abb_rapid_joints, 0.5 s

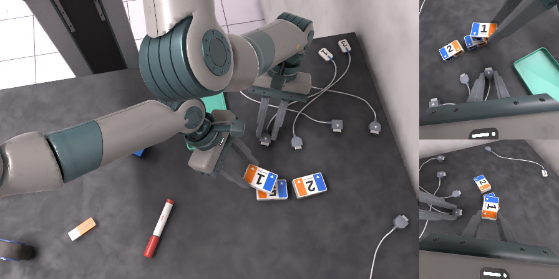R joints 64 0 -112 87 -154 53 74, 554 201 864, 43 39 -82, 67 -74 0, 44. L joints 72 -20 134 113 148 83 26, 477 296 826, 41 -29 -87, -57 -82 0, 26. Torso joints 895. Base. Camera 709 33 1698, -30 14 -94, 42 91 0
T_ROB_R: MoveAbsJ [64.1,0.0,-112.3,87.1,-153.5,53.0,74.1], vmax, fine, tool0;
T_ROB_R: g_MoveTo 44.1;
T_ROB_L: MoveAbsJ [71.6,-19.7,133.8,112.8,147.6,82.6,25.6], vmax, fine, tool0;
T_ROB_L: g_MoveTo 25.6;
Set_torso [895.5];
Set_base [0.0,0.0,0.0];

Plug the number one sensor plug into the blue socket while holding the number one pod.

T_ROB_R: MoveAbsJ [62.2,-0.6,-116.6,88.1,-156.0,46.4,68.3], vmax, fine, tool0;
T_ROB_R: g_MoveTo 31.9;
T_ROB_L: MoveAbsJ [71.8,-20.1,133.8,112.2,147.5,81.8,26.1], vmax, fine, tool0;
T_ROB_L: g_MoveTo 14.0;
Set_base [-0.2,0.1,0.0];
